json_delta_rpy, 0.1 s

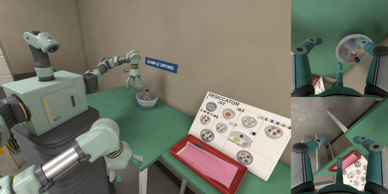R 489 -30 136, -1 39 -92, 0 92 39, 80, tips 0 -48 147, 41 24 147, -42 24 147. L 139 570 189, 0 0 -100, -63 77 0, 99, tips 0 58 146, 50 -29 147, -50 -29 147. Base. Camera 725 -332 616, -42 79 -44, 87 48 3

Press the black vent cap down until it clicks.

{"right": {"grip": 0.57}, "left": {"position": {"x": -6.7, "y": -8.6, "z": -0.4}}}
